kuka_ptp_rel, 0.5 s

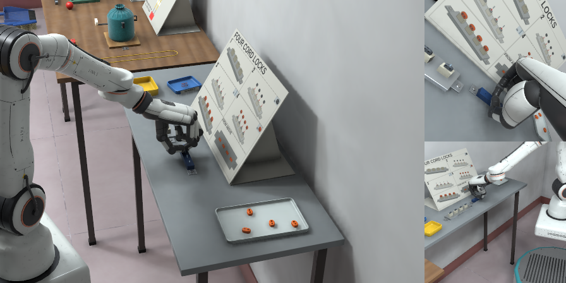R joints -26 5 125 -83 50 80, 589 88 19, 11 -26 -96, 93 -32 19, 0, tips 24 58 154, 27 74 156, 9 64 89, -14 61 79, -31 59 72. Torso joints 342. Base. Camera -268 -1226 1077, 49 68 -55, 82 -58 1

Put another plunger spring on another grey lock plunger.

PTP_REL {A1 0.07, A2 -0.10, A3 -0.28, A4 0.33, A5 0.10, A6 -0.59}
